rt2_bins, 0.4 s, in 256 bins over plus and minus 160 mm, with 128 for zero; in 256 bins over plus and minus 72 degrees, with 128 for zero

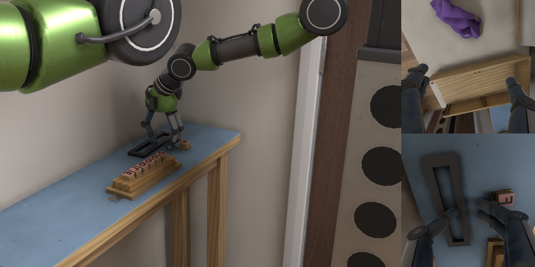R 467 -134 18, 0 0 -100, -100 -5 0, 32, tips 0 -25 146, 12 24 146, -12 24 146. L 281 728 218, 4 2 -100, 94 -33 3, 126, tips 0 75 145, 12 -74 147, -12 -74 147. Base. Camera -194 788 484, 47 -80 -37, -86 -51 0

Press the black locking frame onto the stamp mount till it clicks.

0 125 128 130 128 128 128 190 128 128 128 128 128 128 128 128 128 128 128 128 128 128 128 0 128 128 128 128 128 128 128 128 128 128 128 128
